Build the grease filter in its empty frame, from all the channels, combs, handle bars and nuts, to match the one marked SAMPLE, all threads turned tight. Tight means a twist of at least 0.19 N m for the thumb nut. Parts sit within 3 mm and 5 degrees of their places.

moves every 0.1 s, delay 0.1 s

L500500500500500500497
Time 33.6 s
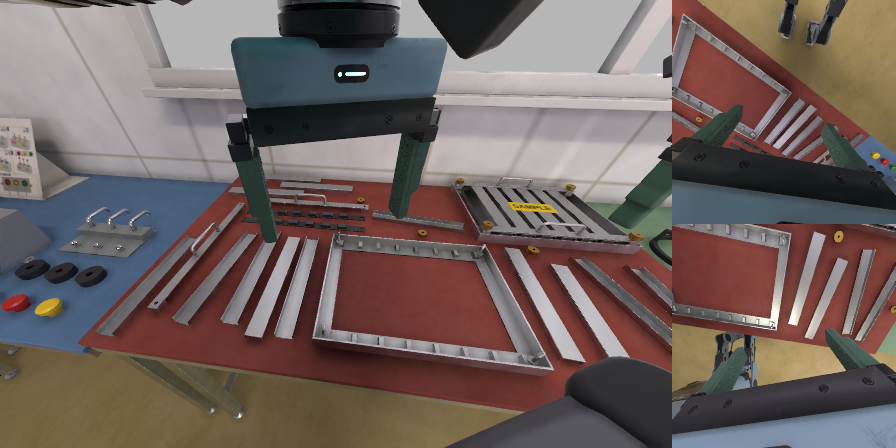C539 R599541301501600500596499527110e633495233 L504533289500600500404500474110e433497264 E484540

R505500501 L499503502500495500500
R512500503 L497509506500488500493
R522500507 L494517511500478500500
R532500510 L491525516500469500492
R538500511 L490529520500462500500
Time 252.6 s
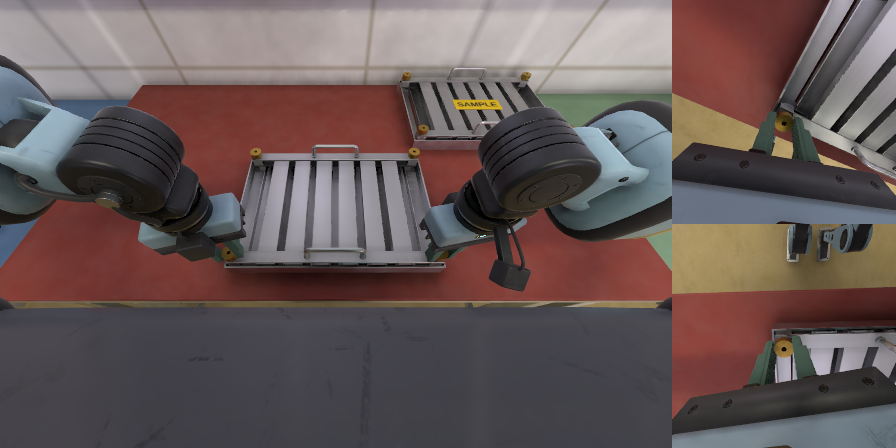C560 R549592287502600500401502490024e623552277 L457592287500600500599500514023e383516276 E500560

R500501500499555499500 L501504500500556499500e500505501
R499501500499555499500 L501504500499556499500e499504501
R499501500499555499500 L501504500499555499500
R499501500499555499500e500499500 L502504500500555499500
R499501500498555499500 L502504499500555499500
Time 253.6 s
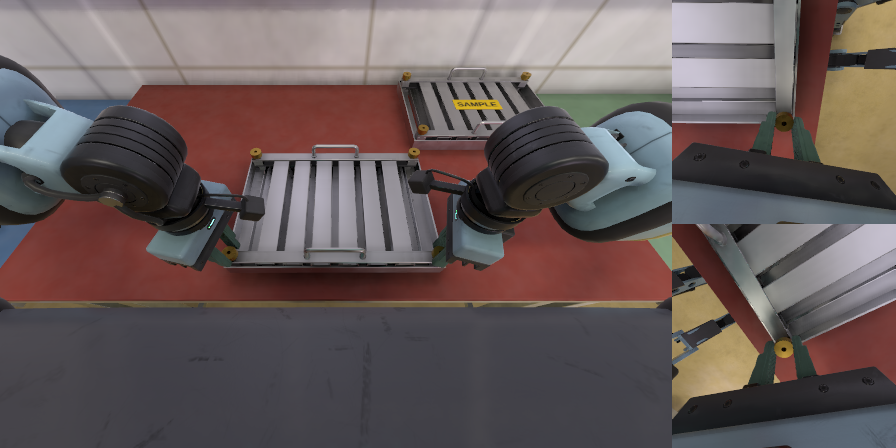C560 R549592287498600499537501593024e625552276 L457592287499600500468500405023e383519277 E500560

R499501500498555500500 L501504499499556499500e500504501
R499501500498555500500 L501504499499556499500e500504501
R499501500498554500500 L501503499499555500500e501504502
R499501500499554500500 L501503499499555500500
R499501500499555500500 L501502499499555500500e499503501
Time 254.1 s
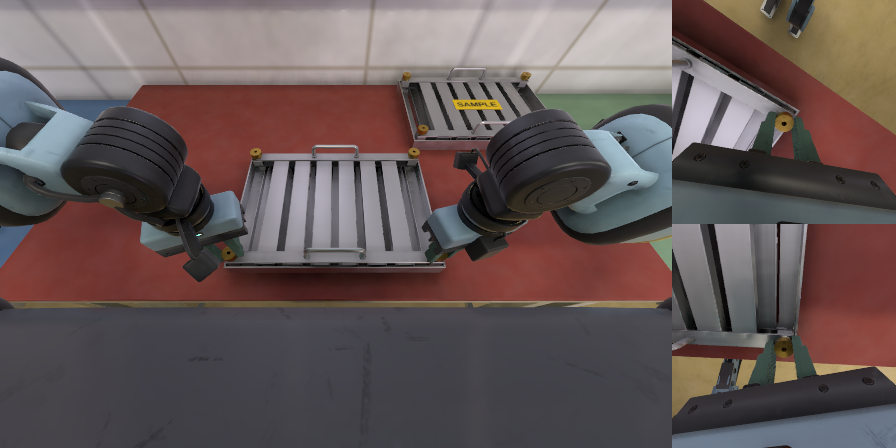C560 R549592287498600501599502517024e625552275 L457592287499600501403499478023e383520277 E500560

R499501500499555500500 L501502499499555500500
R499501500499555500500 L501502499499556500500
R499500500499555500500 L501501499499556500500e499503501
R499500500499554500500 L501501499499555499500
R499500500500551500510 L501501499499551499510e498500499
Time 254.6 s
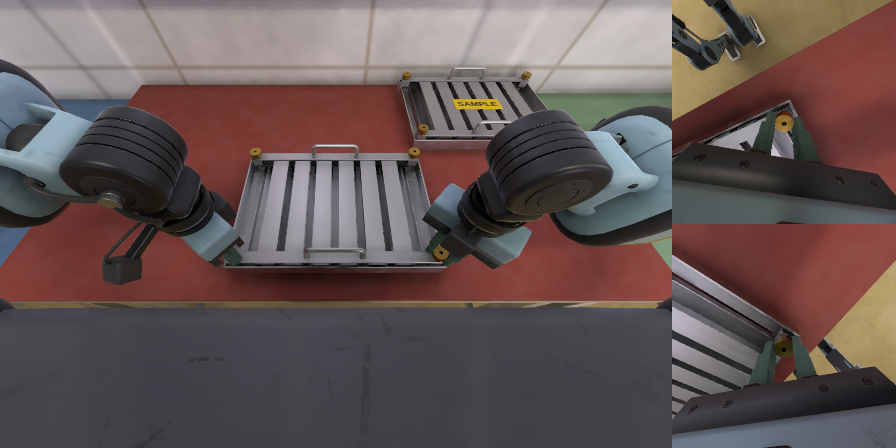C560 R549592287500600502566502425024e624553276 L457592287499600501430499571023e382522277 E500560

R499500501500532500508 L500500499500533500508
R499500501500512500500 L500500500500513500500
hold
hold
hold
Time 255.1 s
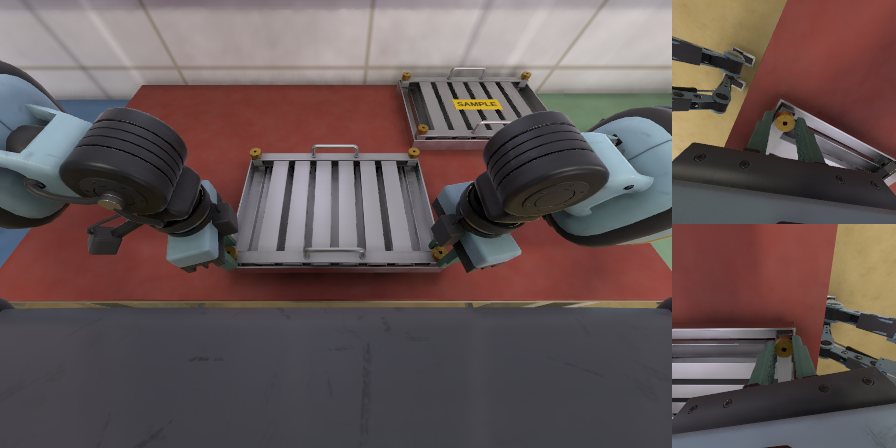C560 R549592287500600503522503402026e624554276 L457592287499600501473499596031e382522277 E500560

R500500500500495500500 L500500500500496500500
R500500500500476500500e501496500 L500500500500477500500
R500500500500456501500 L500500500500456500500
R500500500501447501500 L500500500500446500500e501497500
R500501499501445501500 L500500500500445501500
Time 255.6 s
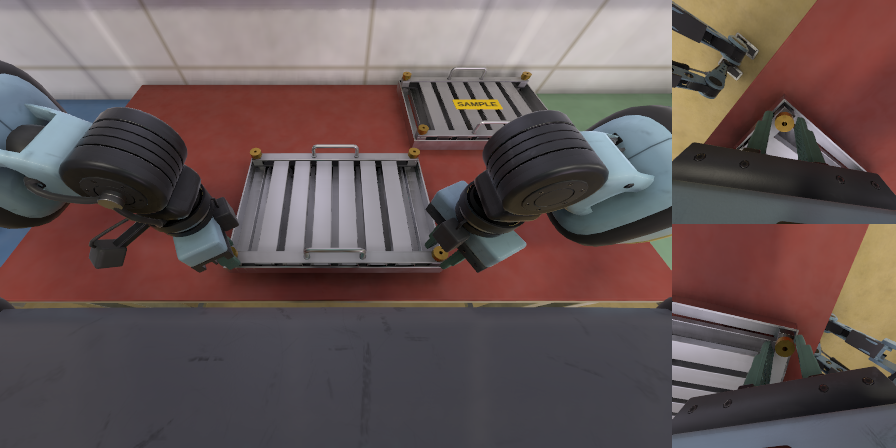C560 R549592287499600502553502415031e624553276 L457592287499600500443499582031e382522277 E500560

R500500500501445501500 L500500500500445501500
R500500500501445501500 L500500499500445500500e500496499
R500500500501445500500 L500500499500444500500
R500500500501444500500e500496501 L500500500500444500500
R500500500501444501500 L500500500500445500500
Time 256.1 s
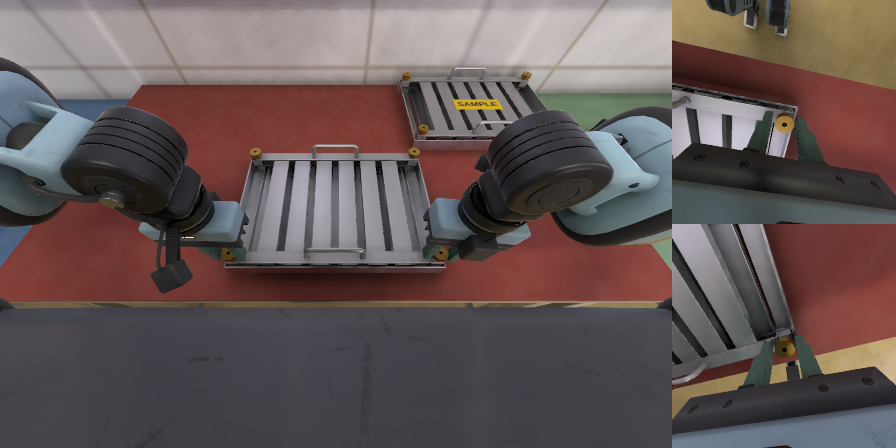C560 R549592287498600501600502502031e625553275 L457592286499600500400499493031e383520277 E500560

R500500499500445501500 L500500500500445500500e500497499
R500500499500445500500 L500500499500445500500
R500500500501445501500 L500500500500445500500e501497499
R500500500501445501500 L500501500500444500500
R500500500501445501500 L500500500500444500500e502496499
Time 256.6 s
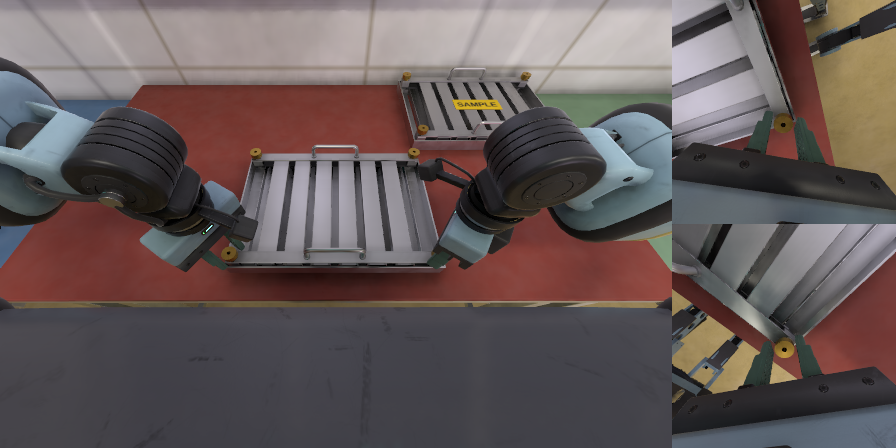C560 R548592286498600498549502587031e625553276 L457592286500600499455499411031e383519276 E500560

R500500500501444501500 L500500500500445500500
R501500500501444500500e498497503 L500500500500445500500
R501501500501445500500 L500500500500445500500e501497499
R500500500501445501500 L500500500499445501500
R500500500501445501500 L501500500499444501500e502496501
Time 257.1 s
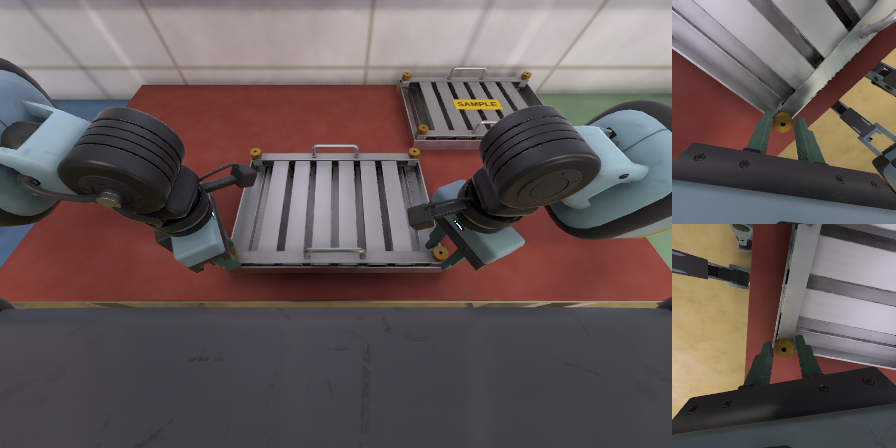C560 R549592286501600498450502587031e624552277 L457592286501600500554499416031e383518276 E500560

R500500500501444501500 L500500500500444500500
R500500500501444501500 L500500501501445500500e502496499
R500500500501445501500 L500500500500445501500
R500500501501445501500e500496501 L500500500500445501500e501495501
R500500501501445501500 L500500500500445500500
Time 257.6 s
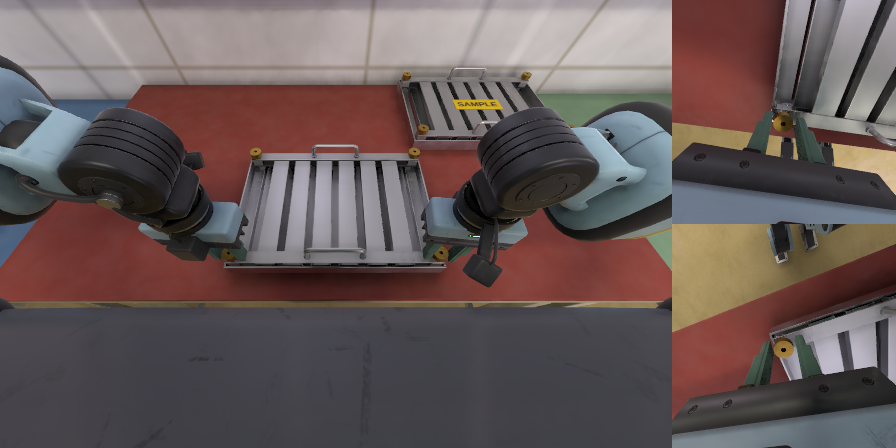C560 R549592286502600500400502491031e623551277 L457592286500600500599500514031e383515276 E500560

R500500500501445501500 L500500500500445500500e503495500
R500500500501444501500 L500500500500444500500
R500500500501444500500 L500500500500444501500e503495501
R500500500501449500500 L500500500500448500500
R500500500500468501500 L500499501500468500500
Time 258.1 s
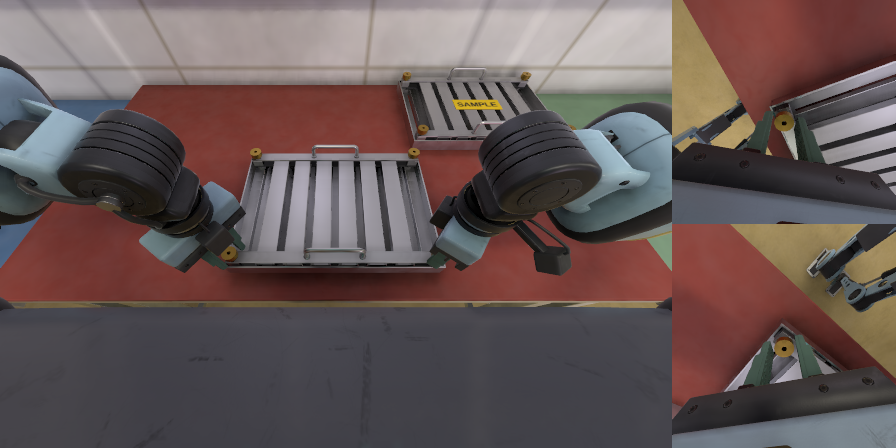C560 R549593287502600502448502415031e623551277 L457592286500600501548499588031e384514276 E500560

R500500500500488501500 L500500500500488500500
hold
R500500500500500500484 L500500500500501500484
hold
hold
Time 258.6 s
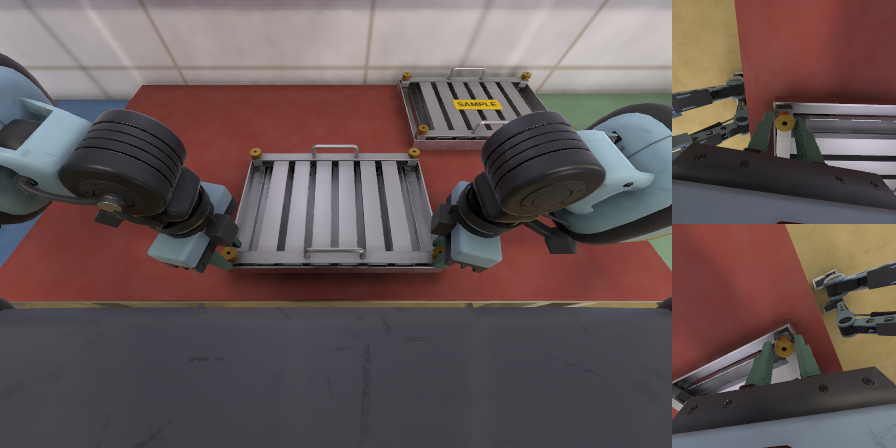C560 R549592287501600502475502403024e624551277 L457592287500600501521499598024e384514276 E500560

hold
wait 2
R500500500500524499500 L500500500500523500500e501499500
R500500500499547499500 L500500500500546500500
R500500500499555499500 L500500500500554500500e499503500
R500500500499555499500e498498502 L500500500500555500500
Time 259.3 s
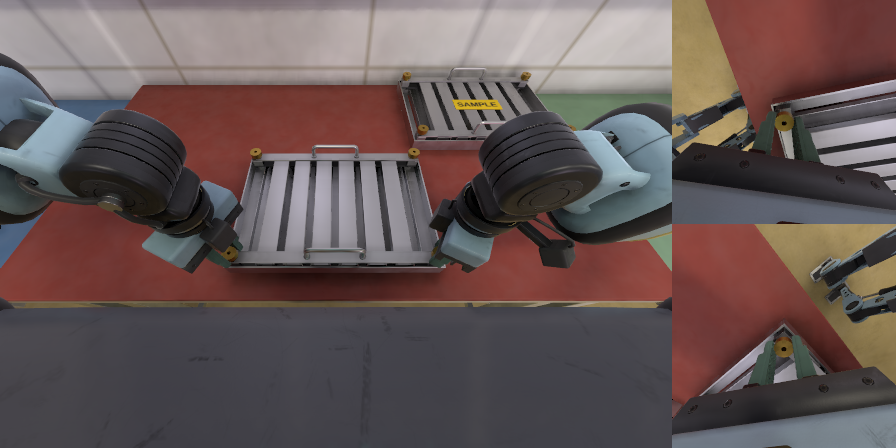C560 R549593287502600502444502417024e624551277 L457592287500600501552499585024e384514276 E500560

R500500500499555499500 L500500500500556500500
R500500500499555499500 L500500500500555499500e498504499
R500500499499555499500 L501500501500555499500
R500500499500556499500 L501500501500556500500
R499500499499556499500 L501500501500556499500e499503500
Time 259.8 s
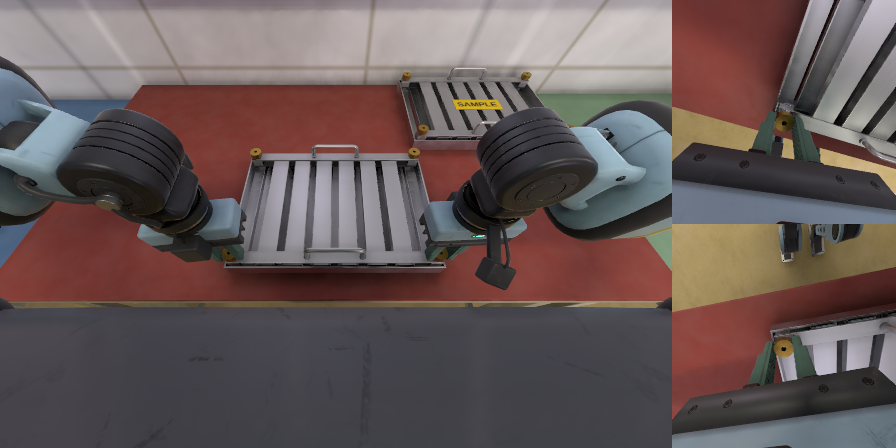C560 R549593287502600499400502506024e623551277 L457592286500600500600500500024e383516276 E500560

R499500499499555499500 L501500501500555499500
R499500499499555499500 L502500500500555499500e500502501
R499500499499555499500 L502500500500556499500
R499500500499555499500e501499499 L502500500500556499500e500503500
R499500500498555500500 L502500500499555498500
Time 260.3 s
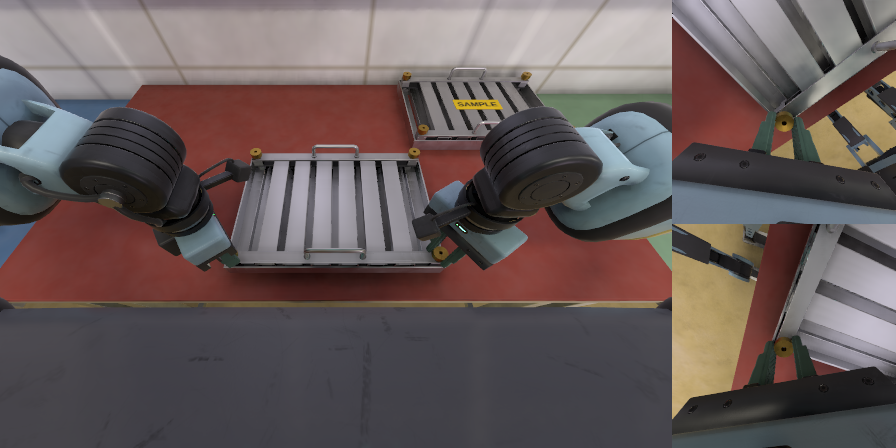C560 R549592286500600499454501589024e624552276 L457592286499600500551500414024e383517276 E500560

R499500500498556500500 L502500500499555498500e500502500
R499500500498556500500 L502500499499556499500
R499500500498556499500 L502500499499556499500
R499500500498555499500 L502500499499556499500e499503501
R499500500499555500500 L502500499499556499500
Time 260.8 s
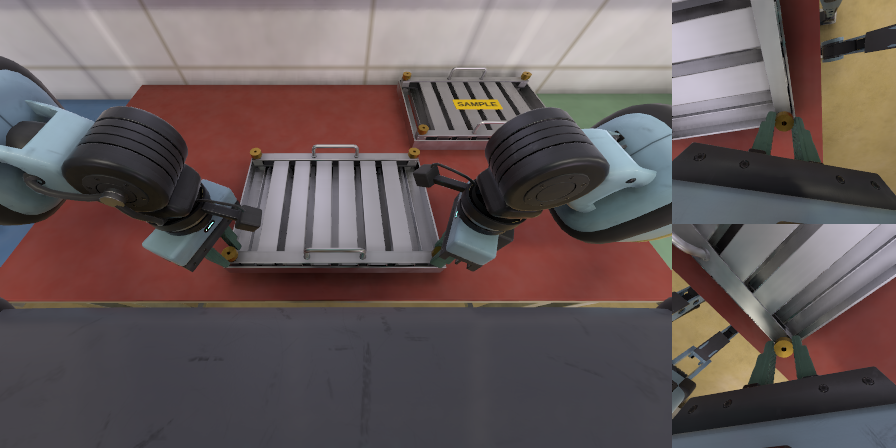C560 R549592286499600499553501585024e625553275 L457592287499600500452499412024e383519276 E500560

R499500500499556500500e501499499 L502500498499555499500e500502501
R499500501499556500500 L502500498499555499500
R499500501499555500500 L501500498499556499500e500502500
R499500501500555500500 L501500498499556499500
R499500501500555500500 L501500498499556500500
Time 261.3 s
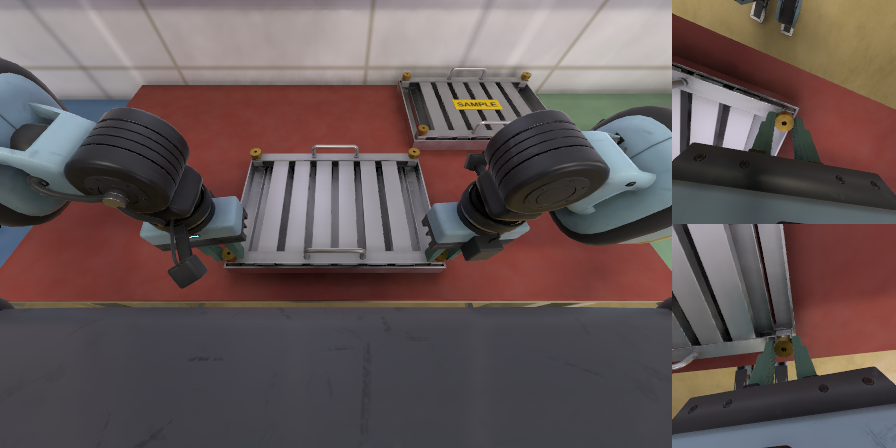C560 R549593286498600500600502498024e625553275 L457592287499600500400499497024e383520277 E500560

R499500501500556500500e499499500 L501500498499556500500e500501500
R499500501500556500500 L500500498499555499500
R499500501499556500500 L500500498500555499500e498501498
R500500501499552499510 L500500499500552500510
R500500501500532499508 L500500499499533500508
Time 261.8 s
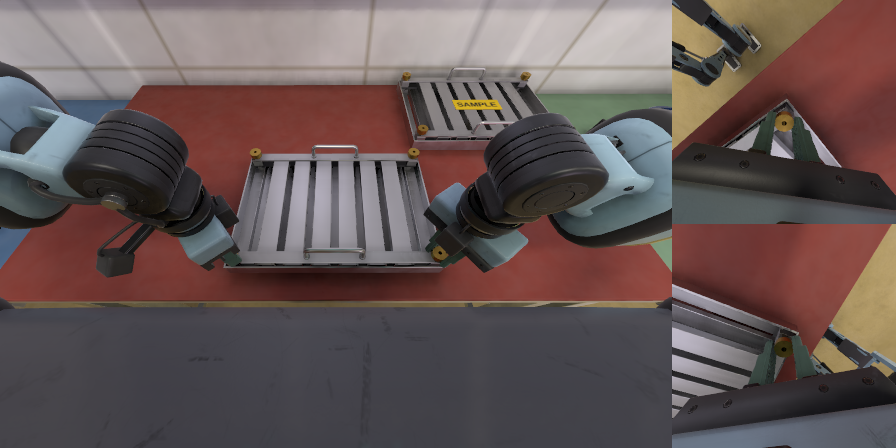C560 R549593287499600502549502413023e624554276 L457592287499600501446499584024e382522277 E500560

R499500500500512500500 L500500499499512500500
L500500500500502500500
R500500500500496500500 L500500500500496500500
R500500500501476500500 L500500500500477500500
R500500500501456501500e502496498 L500500500500456500500e501496500
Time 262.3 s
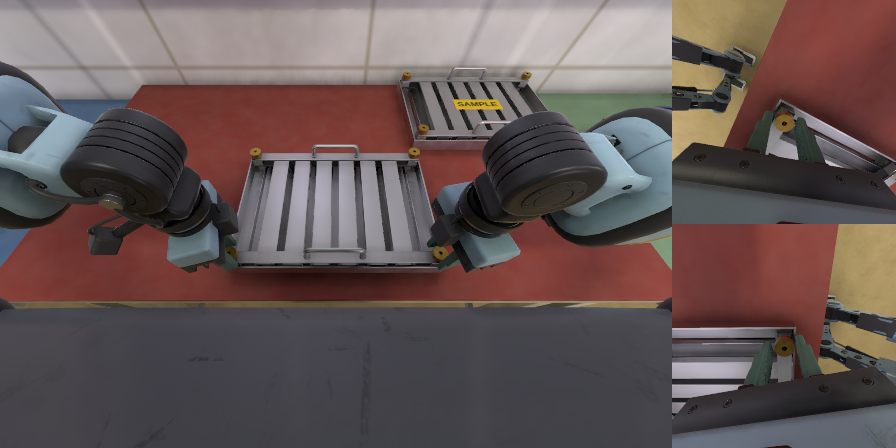C560 R549592287500600502523502403031e624554276 L457592287499600500471499596032e382522277 E500560

R500500500501447501500 L500500500500446501500
R500500500501445501500 L500500499500445501500
R500500500501444500500 L500500500500445500500e502498500
R500500500501445500500 L500500500500445500500
R500500500500445501500 L500500500500444500500e500495499
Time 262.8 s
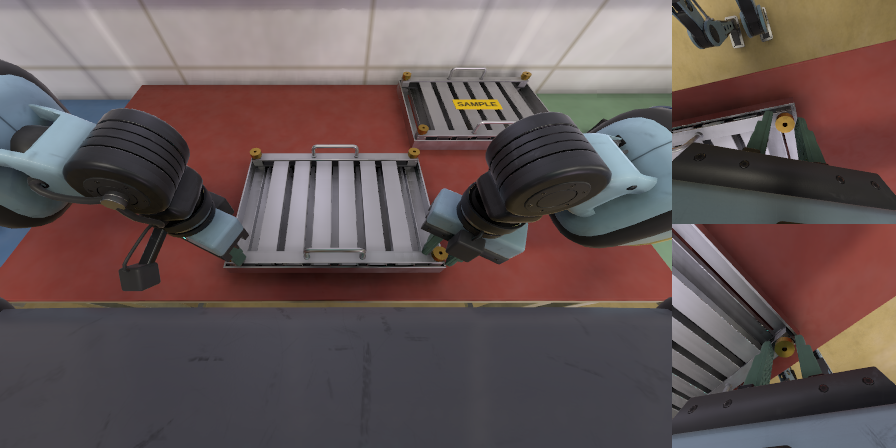C560 R548593287498600502592503461031e625553275 L457592286499600500406499534032e383521277 E500560

R500500500500445501500 L500500500500444500500
R500500500501444501500e501496500 L500500500500445500500
R500500499501444501500 L500500499500445500500
R500500499501445500500 L500500500500445501500e501495500
R500500500501445500500 L500500500500445501500
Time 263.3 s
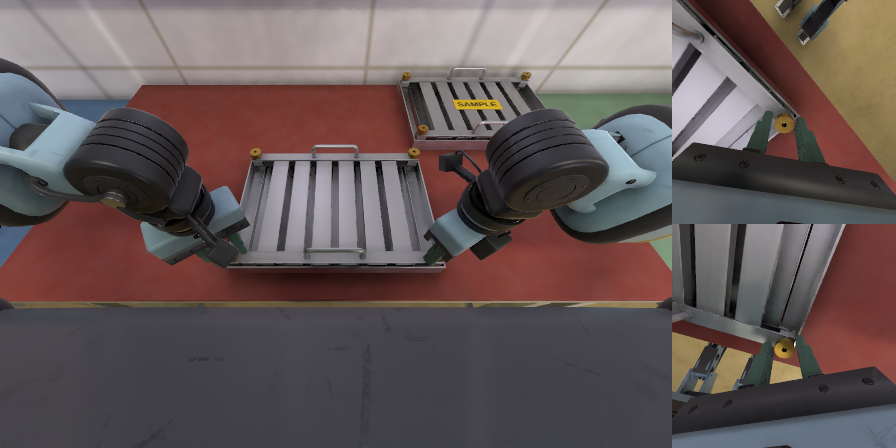C560 R548593287497600499580503560031e625552275 L457592287499600499423499436032e383520277 E500560

R500500500501445501500 L500500500500444500500
R500500500501445501500 L500500500500444500500e498496498
R500500500501444501500 L500500500500445500500
R501500500501444501500e500496501 L500500500500445500500
R501501500501445500500 L500500500500445500500
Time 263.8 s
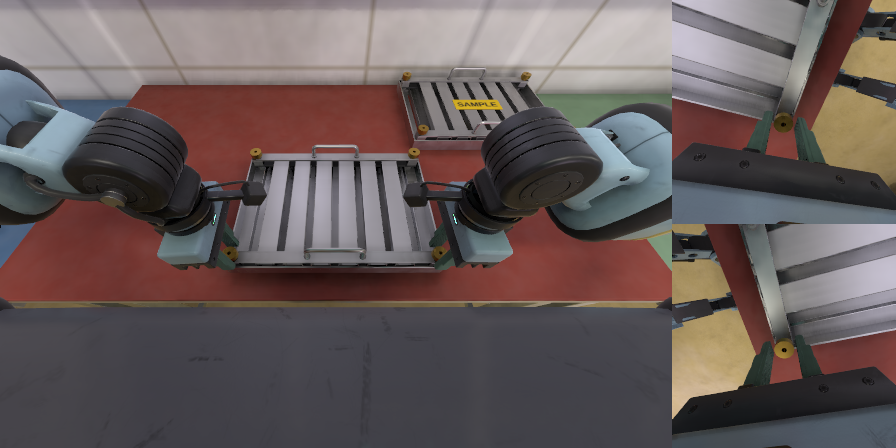C560 R548593286499600498480502598031e624552276 L457592287500600499525499403032e383518276 E500560

R500500500501445500500 L500500500500445501500e501496500
R500500500501445501500 L500500500500445501500
R501500500501445501500 L501500500500444500500e501495499
R500500500501445501500 L500500500500444500500
R500499500501444501500e499497501 L500500500500445500500e501495499
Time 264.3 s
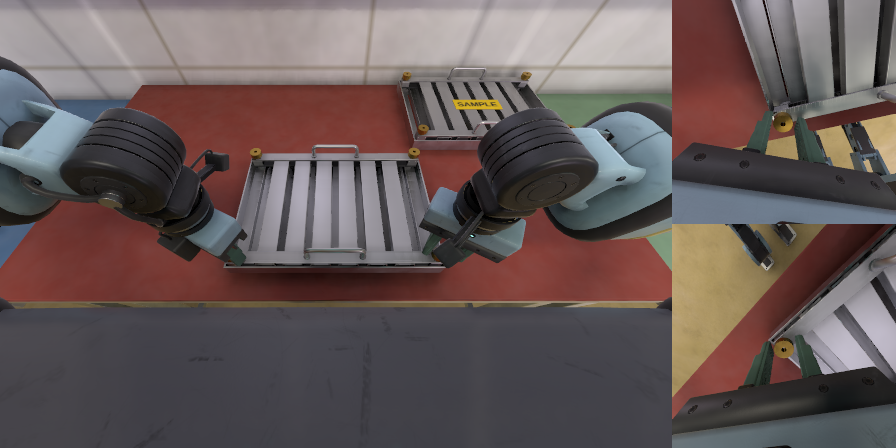C560 R549593286501600499410502543031e623552277 L457592286501600500593499463032e383517276 E500560

R500500501501444501500 L500500500500445500500
R500500501501445501500 L500500500500445501500
R500500500501445500500 L500500500500445501500e502495501
R500500500501444500500 L500500501500444500500
R500500500500445501500 L500500500500444500500e502495500
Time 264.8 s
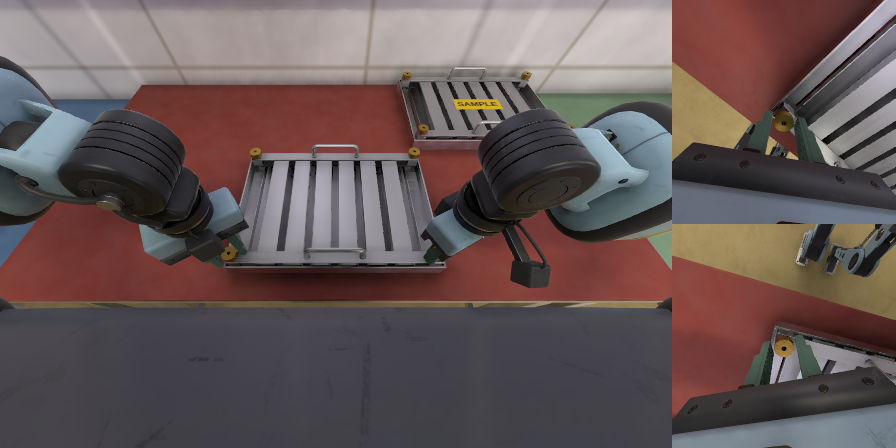C560 R549593287502600501424503435031e623551277 L457592287500600501573499568032e384515276 E500560

R500500500500449501500e503497498 L500500500499448500500
R500500500501467501500 L500499500500468500500
L500500500500488500500
hold
R500500501500500500484 L500500500500501500484
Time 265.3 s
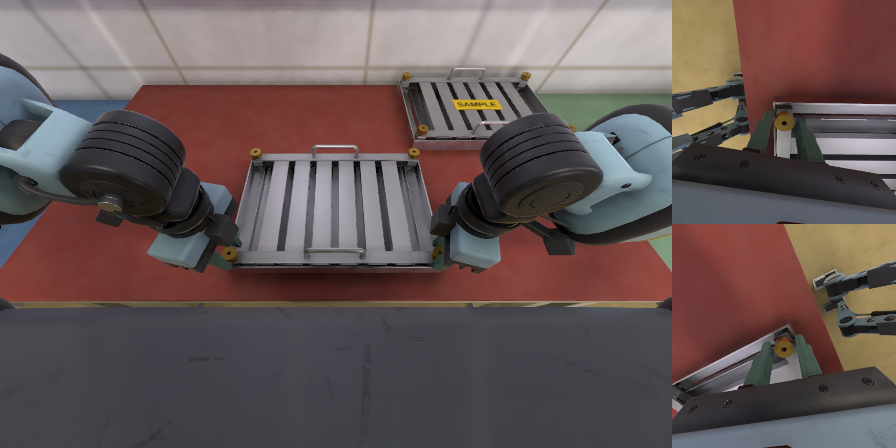C560 R549593287501600502474502404031e624551277 L457592287500600501521499598032e384513276 E500560

L500500500500501500500
R500500500
hold
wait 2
R500500500500523499500 L500500500500523500500
R500500500499547499500 L500500500500546500500e499503500
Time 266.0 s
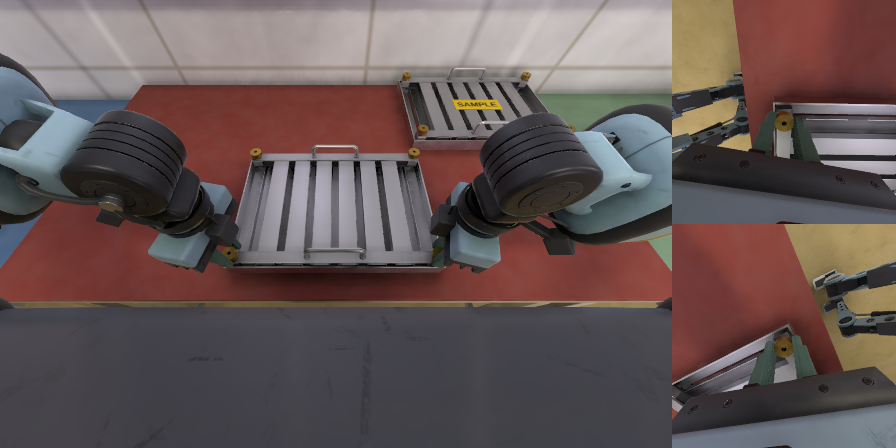C560 R549593287501600502474502404023e624551277 L457592287500600501521499598024e384513276 E500560

R500500500499555499500 L500500500500554500500
R500500500499555499500 L500500500500555500500e499503500
R500500500499555499500 L500500500500556500500
R500500500499555499500e500498500 L501500500500556499500e499503499
R500500499499555499500 L501500500500555499500
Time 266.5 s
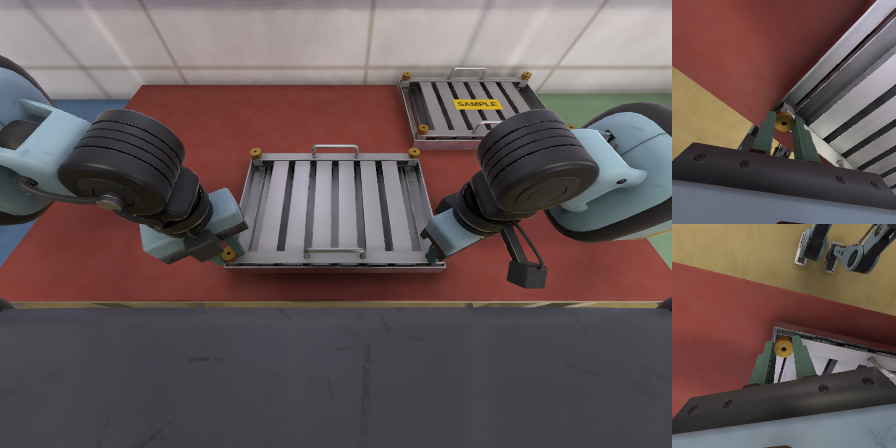C560 R549593287502600500406502466023e623552277 L457592286500600500592500539024e383515276 E500560

R500500499499556499500 L501500500500555499500
R500500499499556499500 L501500500500555499500e499503500
R499500499499555499500 L501500500500556499500
R499500499498555499500 L502500500500556499500e500502501
R499500499498555499500 L502500500500555499500
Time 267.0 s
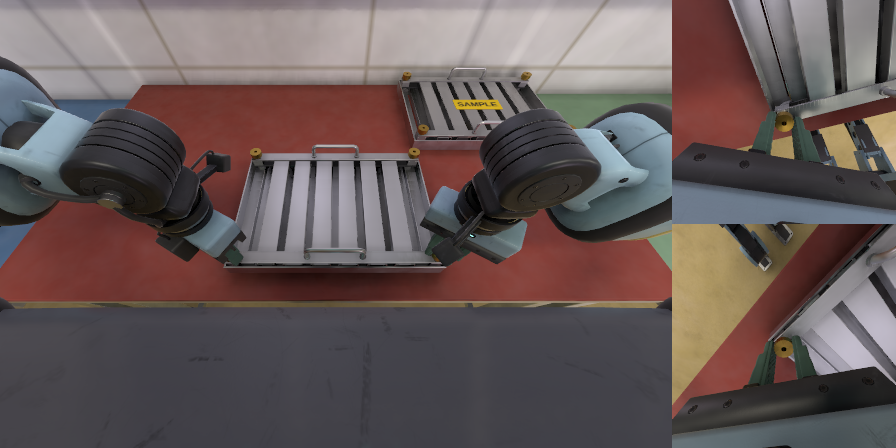C560 R549593287500600499429501571023e624552276 L457592286500600499574500433024e383517276 E500560

R499500499498555499500 L502500500500555499500e500503501
R499500500498556499500 L502500500499556499500
R498500500498556500500e501498499 L502500499499556499500e500502501
R498500500498555500500 L502500499499555498500
R498500500498555500500 L502500499499556498500e500502500
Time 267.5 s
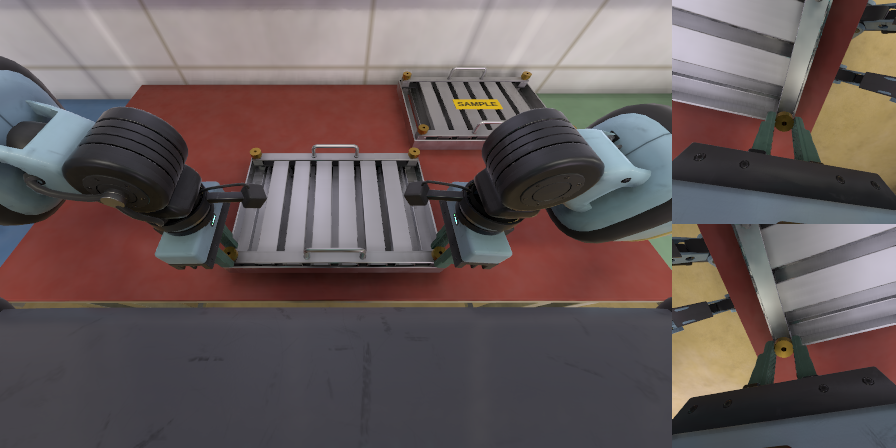C560 R549593286499600499515501599023e625552276 L457592287499600500491499400024e383519276 E500560

R498500500499556500500 L502500499499556499500
R498500500499556500500 L502500499499556499500
R499500501499555501500 L502500499499555499500e500502501
R499500501499555500500 L501500498499555499500
R499500501499555500500 L501500498499556500500
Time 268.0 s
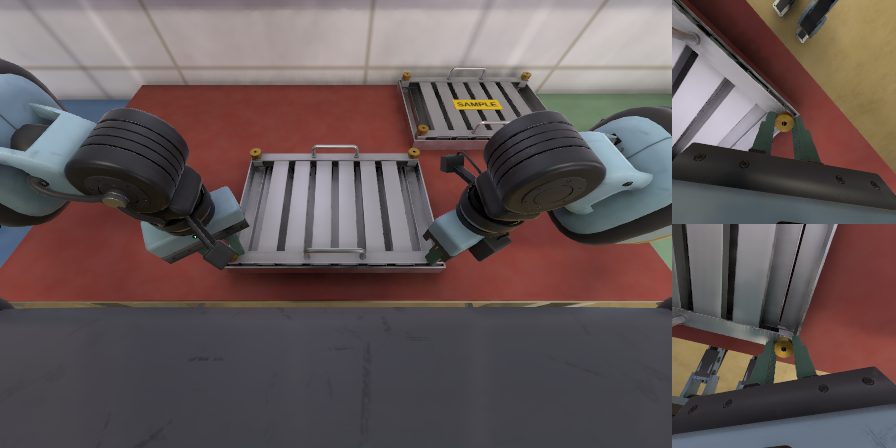C560 R549593286498600500596502528023e625553275 L457592287499600500406499466024e383521277 E500560

R499500501500555500500e500499501 L501500498499556500500e500501502
R499500501500556500500 L501500498499556499500
R499500501500556500500 L501500498499556499500e500502500
R499500501500555499500 L500500499500555500500
R500500501499555499500 L500500499500555500500e500501500
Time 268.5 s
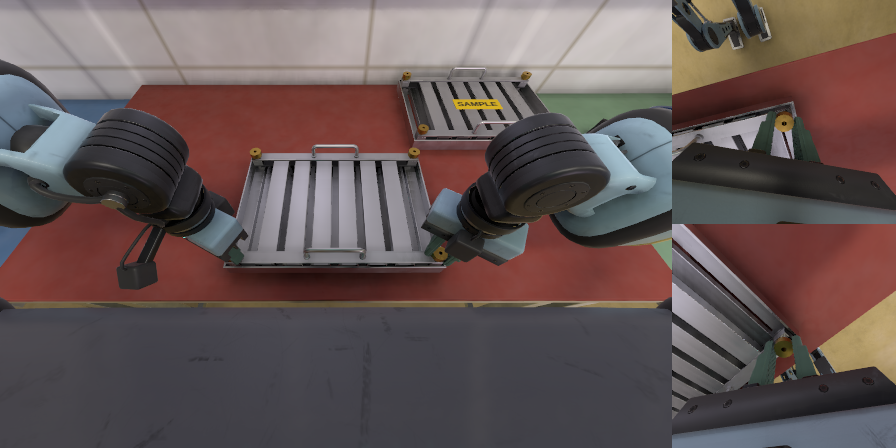C560 R549593286499600502580502440023e625553275 L457592287499600500417499556024e382521277 E500560

R500500501499552500510 L500500499500552500510
R500500501500533500508 L500500499500533500508
R500500501500512500500 L500500499500512500500
R500500500 L500500500
R500500500500496500500 L500500500500496500500
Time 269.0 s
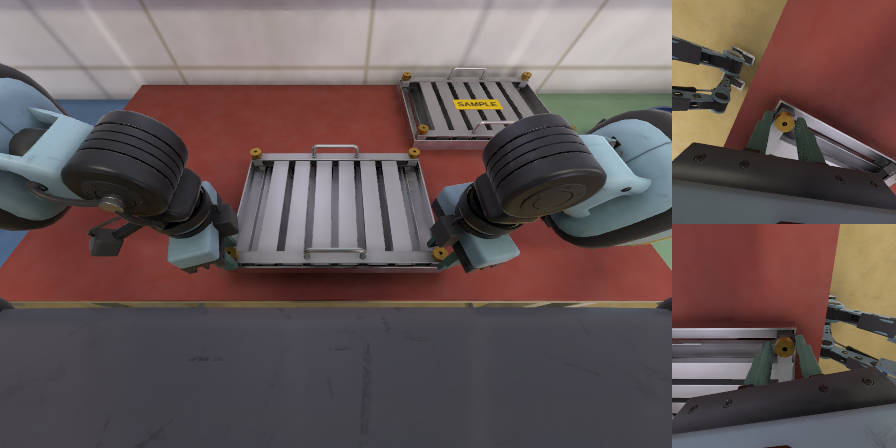C560 R549593287500600503522503402031e624554276 L457592286499600501473499596032e382523277 E500560

R500500500500477500500 L500500500500477500500e501496500
R500500500500456500500 L500500500500456500500
R500500500501446501500e502496498 L500500500500446500500
R499500499501445501500 L500500500499445500500
R500499499501445501500 L500500500500445500500e501496500
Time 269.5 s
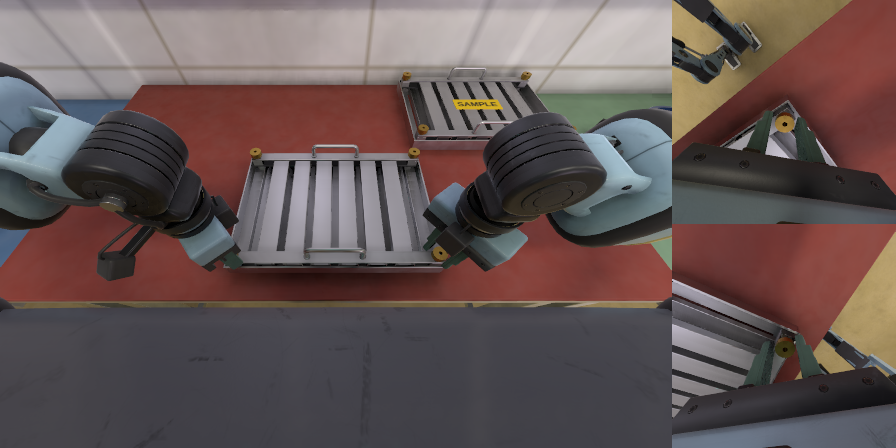C560 R549593287499600502569502428031e624554275 L457592286499600501427499568032e382522277 E500560

R500500500501445501500 L500500500500444500500
R500500500501445501500 L500500500500444500500e500496499
R500500500501444500500 L500500500500445500500
R500500500501444500500 L500500500500445501500
R500500500501445501500e500497501 L500500500500445500500e501497500
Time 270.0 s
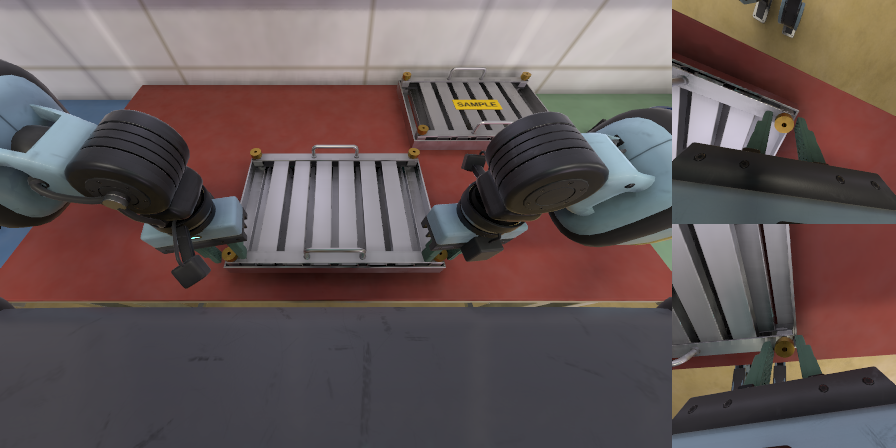C560 R549593287498600500598502522031e625553275 L457592287499600500404499472032e383520277 E500560

R500500500501445501500 L500500500500445500500
R500500499501445501500 L500499499500444500500e499496498
R500500499501444500500 L500500500500444500500
R500500500501444500500 L500500500500445500500e500498499
R500500500501445501500 L500500500500445500500
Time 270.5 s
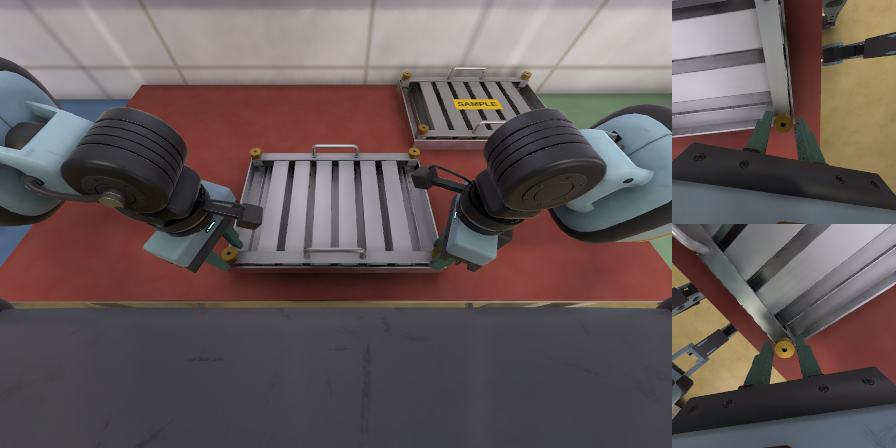C560 R548593286498600499531502595031e625553276 L457592286500600499475499403032e383519276 E500560

R501500500500445501500 L500500500500445500500e501496499
R501500500501445500500 L500500500499445500500
R500500500501445501500e498496503 L501500500500445500500e501496500
R500500500501444501500 L500501500500444501500
R501500501501445501500 L500500500500444501500e501495500
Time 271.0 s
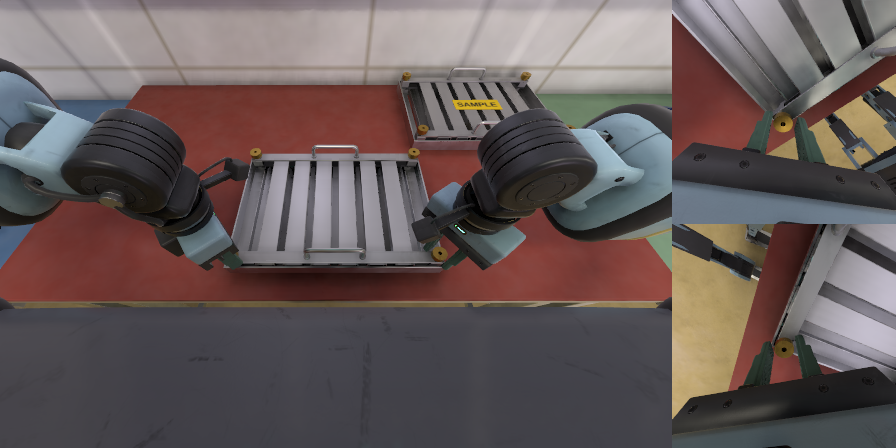C560 R549593286501600498434502575031e624552277 L457592286501600499570499429032e383518276 E500560

R500500500501445501500 L500499500500445500500
R500500500501445501500 L500500500500445500500e500496499
R500500500501444501500 L500500500500445500500
R500500501501444500500 L500500500500445501500e503495501
R500500500501445500500e500497501 L500500500500444501500
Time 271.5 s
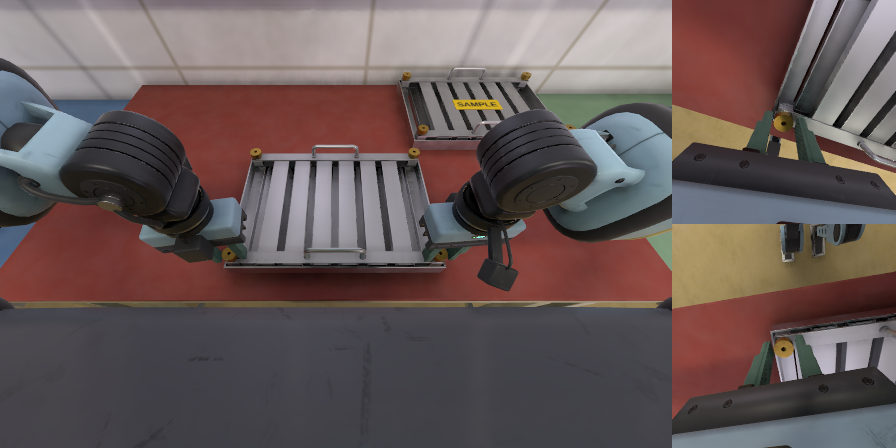C560 R549593287502600500402502482031e623552277 L457592287501600501597499524032e383516276 E500560

R500500500501445501500 L500500501500444500500
R500500500501445501500 L500500500500445500500e501497500
R500500500501448501500 L500500500499449500500
R500500501500467501500 L500500500500468500500
L500500500500488500500
